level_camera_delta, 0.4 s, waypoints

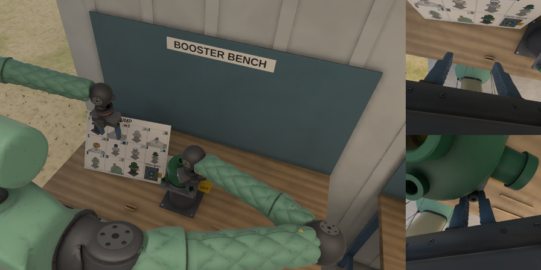R -8 1055 772, -4 99 10, 97 2 25, 17. L -353 935 946, 0 100 0, 94 0 -35, 68. Base. Camera 1997, 3 70 71, 100 -4 0

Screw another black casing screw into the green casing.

R500501500500500500483
